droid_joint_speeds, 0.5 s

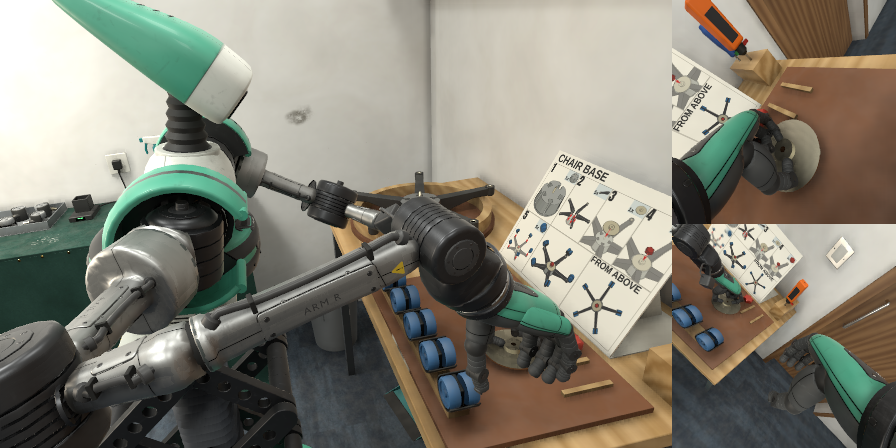R joints 87 111 -67 121 103 -63 -4, 387 -428 263, -2 0 -100, 96 26 -2, 49, tips 15 15 124, 21 79 125, 4 79 125, -13 80 122, -28 81 109. L joints 66 1 -73 66 35 -60 35, 570 -141 22, 0 0 -100, -86 50 1, 16, tips 17 -24 107, 18 -68 108, 6 -44 69, -10 -40 61, -21 -39 55. Torso joints 236. Base. Camera 167 -798 637, 13 90 -41, 98 -18 -9

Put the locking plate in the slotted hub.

[0.00, 0.00, 0.00, 0.00, 0.00, 0.00, 0.00, 0.48, 0.000, 0.000, 0.000, 0.000, 0.000, 0.000, 0.000, 0.000, 0.000, 0.000, 0.000, 0.000, 0.000, 0.000, 0.000, 0.16, 0.34, 0.19, 0.52, 0.14, -0.45, 0.12, 0.98, 0.000, 0.000, 0.000, 0.000, 0.000, 0.000, 0.000, 0.000, -0.007, 0.000, -0.001, -0.006, -0.001, -0.002, -0.005, 0.000, 0.000, 0.000, 0.000]
